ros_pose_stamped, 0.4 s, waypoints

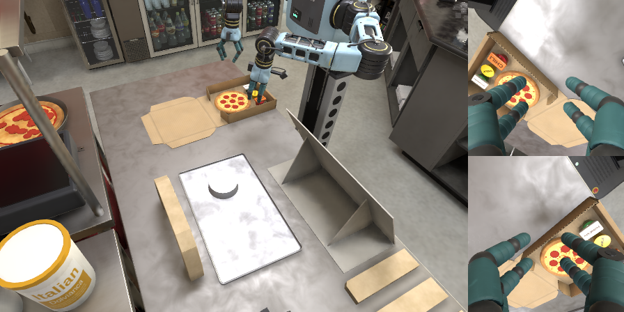R 397 -135 146, 11 6 -99, -71 70 -4, 36, tips 19 -26 131, 19 26 131, -19 26 131, -19 -26 131. L 446 191 174, 0 -20 -98, 70 70 -14, 47, tips 18 31 131, 19 -31 131, -19 -31 131, -19 31 131. Base. Camera 945 963 811, -31 -60 -73, -89 46 0
right_pose: {position: {x: 0.3965, y: -0.1350, z: 0.1464}, orientation: {x: -0.388, y: 0.919, z: 0.007, w: 0.064}}
right_gripper: {position: 0.0361}
right_thumb: {thumb_x: 0.0185, thumb_y: -0.0263, thumb_z: 0.1309}
right_index: {index_x: 0.0186, index_y: 0.0260, index_z: 0.1308}
right_middle: {middle_x: -0.0186, middle_y: 0.0263, middle_z: 0.1309}
right_ring: {ring_x: -0.0186, ring_y: -0.0261, ring_z: 0.1313}
left_pose: {position: {x: 0.4464, y: 0.1913, z: 0.1740}, orientation: {x: 0.378, y: 0.920, z: -0.091, w: 0.038}}
left_gripper: {position: 0.0467}
left_thumb: {thumb_x: 0.0184, thumb_y: 0.0314, thumb_z: 0.1314}
left_index: {index_x: 0.0186, index_y: -0.0315, index_z: 0.1314}
left_middle: {middle_x: -0.0186, middle_y: -0.0314, middle_z: 0.1312}
left_ring: {ring_x: -0.0186, ring_y: 0.0313, ring_z: 0.1308}
base: {forward: 0.0000, left: 0.0000, turn_left: 0.000}

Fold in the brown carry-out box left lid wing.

right_pose: {position: {x: 0.4154, y: 0.0126, z: 0.1205}, orientation: {x: -0.165, y: 0.969, z: 0.036, w: 0.179}}
right_gripper: {position: 0.0044}
right_thumb: {thumb_x: 0.0185, thumb_y: -0.0086, thumb_z: 0.1259}
right_index: {index_x: 0.0186, index_y: 0.0012, index_z: 0.1228}
right_middle: {middle_x: -0.0186, middle_y: 0.0005, middle_z: 0.1229}
right_ring: {ring_x: -0.0186, ring_y: -0.0007, ring_z: 0.1226}
left_pose: {position: {x: 0.5664, y: 0.1756, z: 0.1358}, orientation: {x: 0.137, y: 0.952, z: -0.245, w: 0.122}}
left_thumb: {thumb_x: 0.0183, thumb_y: 0.0323, thumb_z: 0.1314}
left_middle: {middle_x: -0.0186, middle_y: -0.0320, middle_z: 0.1312}
left_ring: {ring_x: -0.0186, ring_y: 0.0316, ring_z: 0.1308}
